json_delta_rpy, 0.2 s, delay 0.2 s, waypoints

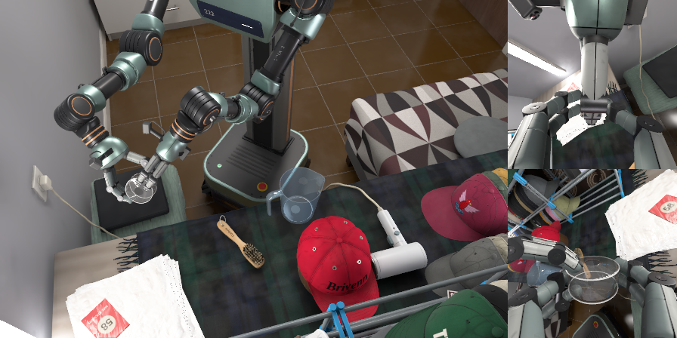R 692 94 976, 11 73 -68, 66 -56 -50, 60, tips 0 -38 145, 12 38 146, -12 39 146. L 672 104 995, 65 -34 -68, -76 -37 -54, 26, tips 0 21 144, 12 -22 146, -12 -22 146. Camera 997 629 1828, -48 -31 -82, -52 86 -2

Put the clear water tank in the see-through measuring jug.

{"right": {"position": {"x": 0.7, "y": -0.3, "z": -0.5}, "grip": 0.49, "thumb": {"thumb_x": 0.0, "thumb_y": -2.2, "thumb_z": 0.1}, "index": {"index_x": 0.0, "index_y": 2.4, "index_z": 0.1}, "middle": {"middle_x": 0.0, "middle_y": 2.3, "middle_z": 0.0}}, "left": {"position": {"x": -0.1, "y": -0.8, "z": -0.5}, "grip": 0.08, "thumb": {"thumb_x": 0.0, "thumb_y": -34.0, "thumb_z": -18.7}, "index": {"index_x": 0.0, "index_y": 29.7, "index_z": -12.8}, "middle": {"middle_x": 0.0, "middle_y": 29.6, "middle_z": -12.8}}}
